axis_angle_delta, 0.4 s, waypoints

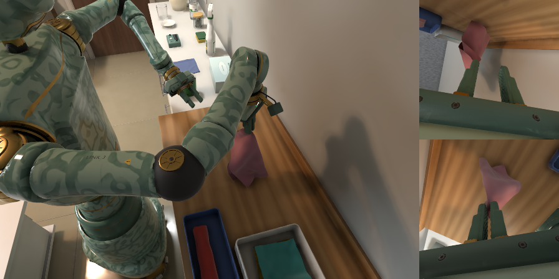R 571 -112 260, 13 1 -99, -74 -67 -10, 7. L 451 142 166, 50 -75 -43, 83 56 -1, 32. Base. Camera 371 -551 767, 12 63 -77, 98 -20 -1

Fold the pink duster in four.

right position: -1.9 2.0 6.2; rotation: 0.41 0.00 -0.91 4.7; gripper: 0.4
left position: -1.0 -2.5 3.7; rotation: -0.83 -0.55 -0.13 7.2; gripper: 3.5
base: 0.0 0.0 0.0
